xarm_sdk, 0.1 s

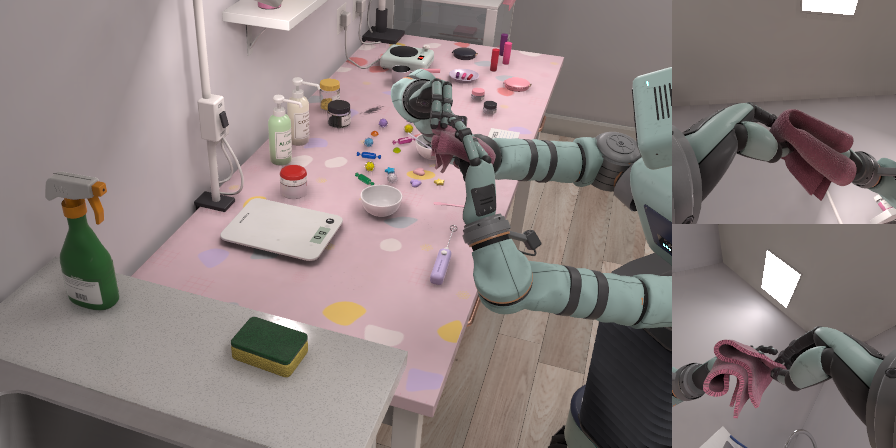R 743 -46 409, 44 85 -28, 2 31 95, 0, tips 13 34 103, 18 48 104, 3 46 105. L 744 5 396, -3 -99 14, -10 -14 -99, 20, tips 14 -41 101, 19 -58 107, 3 -89 105. Camera 1295 818 917, -34 -76 -56, -92 40 1
right.set_servo_cartesian([743.4, -45.9, 409.4, 106.6, 6.8, 154.9])
right.set_gripper_position(2)
right.move_thumb(13.5, 33.8, 102.8)
right.move_index(17.5, 47.6, 104.4)
right.move_middle(3.3, 45.6, 104.6)
left.set_servo_cartesian([743.5, 5.0, 396.4, -81.8, -5.5, 177.4])
left.set_gripper_position(215)
left.move_thumb(14.4, -40.5, 101.2)
left.move_index(18.5, -57.9, 107.3)
left.move_middle(3.4, -89.2, 105.4)

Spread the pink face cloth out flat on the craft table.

right.set_gripper_position(0)
right.move_thumb(14.6, 44.7, 98.7)
right.move_index(16.6, 38.5, 101.4)
right.move_middle(3.4, 41.6, 102.5)
left.set_servo_cartesian([743.5, 5.3, 396.4, -81.8, -5.5, 177.4])
left.set_gripper_position(390)
left.move_thumb(12.5, -8.5, 104.2)
left.move_index(17.5, -64.9, 104.3)
left.move_middle(3.4, -66.2, 105.4)
